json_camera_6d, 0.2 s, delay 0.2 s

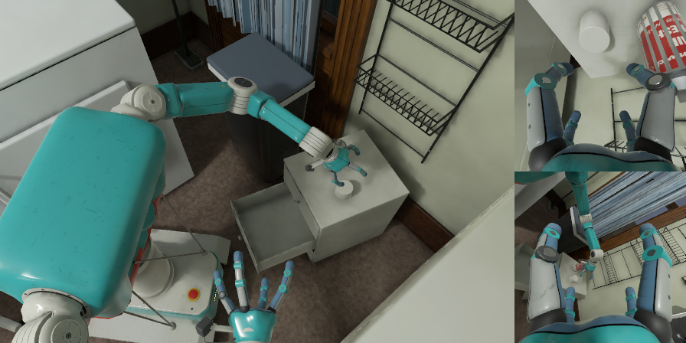R -8 190 668, 0 -81 59, 94 -20 -28, 126, tips 0 -73 123, 72 0 123, 0 72 123, -72 0 123. L 299 -10 1142, 63 33 70, -62 -31 72, 97, tips 0 55 123, 55 0 123, 0 -55 123, -55 0 123. Camera 1369, -5 -53 -85
{"right": {"position": [-0.008, 0.190, 0.668], "rotation": [-0.341, -0.551, -0.762, 0.940, -0.200, -0.277], "gripper": 0.126, "thumb": [0.000, -0.073, 0.123], "index": [0.072, 0.000, 0.123], "middle": [0.000, 0.072, 0.123], "ring": [-0.072, 0.000, 0.123]}, "left": {"position": [0.299, -0.010, 1.142], "rotation": [-0.455, 0.891, -0.013, -0.625, -0.309, 0.717], "gripper": 0.097, "thumb": [0.000, 0.055, 0.123], "index": [0.055, 0.000, 0.123], "middle": [0.000, -0.055, 0.123], "ring": [-0.055, 0.000, 0.123]}}

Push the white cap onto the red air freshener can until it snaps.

{"right": {"position": [-0.008, 0.190, 0.668], "rotation": [-0.341, -0.550, -0.762, 0.940, -0.200, -0.276], "gripper": 0.126, "thumb": [0.000, -0.073, 0.123], "index": [0.072, 0.000, 0.123], "middle": [0.000, 0.072, 0.123], "ring": [-0.072, 0.000, 0.123]}, "left": {"position": [0.295, 0.027, 1.200], "rotation": [-0.481, 0.871, -0.097, -0.697, -0.313, 0.645], "gripper": 0.089, "thumb": [0.000, 0.052, 0.123], "index": [0.050, 0.000, 0.123], "middle": [0.000, -0.050, 0.123], "ring": [-0.050, 0.000, 0.123]}}
